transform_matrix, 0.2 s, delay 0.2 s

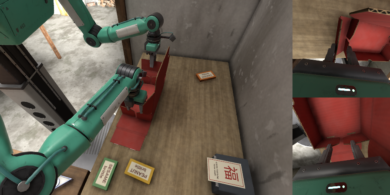R 438 -111 82, 1 1 -100, 97 -25 1, 53. L 508 168 124, -2 -17 -99, -23 -96 17, 33. Base. Camera 534 -483 633, -7 62 -78, 100 7 -3
right matrix: 0.250 0.968 0.009 0.438 0.968 -0.251 0.008 -0.111 0.010 0.007 -1.000 0.082; gripper: 0.053
left matrix: 0.973 -0.229 -0.023 0.508 -0.229 -0.959 -0.168 0.168 0.016 0.169 -0.985 0.124; gripper: 0.033
base: 0.000 0.000 0.000

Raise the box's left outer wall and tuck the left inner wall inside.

right matrix: 0.249 0.968 -0.002 0.436 0.968 -0.249 0.004 -0.113 0.003 -0.002 -1.000 0.069; gripper: 0.055
left matrix: 0.964 -0.262 0.044 0.550 -0.243 -0.936 -0.254 0.233 0.107 0.234 -0.966 0.121; gripper: 0.054
